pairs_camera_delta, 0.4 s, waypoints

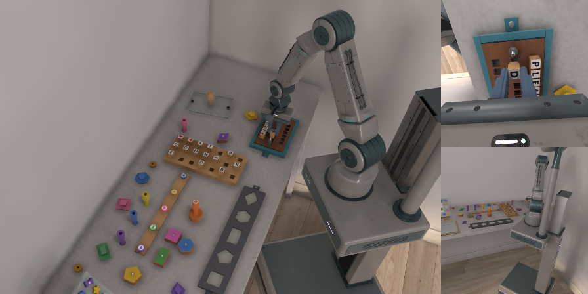R 205 -64 1846, -5 66 75, -92 -32 22, 18. Base. Camera 1413, 5 -66 -75

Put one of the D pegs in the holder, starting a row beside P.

position x=-1 y=+16 z=+21 rotation rx=+0.0 ry=+0.0 rz=+0.1 grip=-18 | base forward=+0 left=+0 turn_left=+0.0
